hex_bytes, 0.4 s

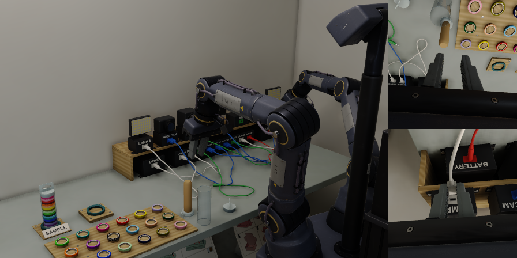R 412 659 2081, -36 82 45, -79 0 -62, 12. L 10 546 1322, -18 95 25, -80 0 -61, 25. Base. Camera 1593, 0 34 94, 100 0 0

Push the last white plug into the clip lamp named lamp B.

7967F982680D7ED817FFF800800800800800800C63800800800
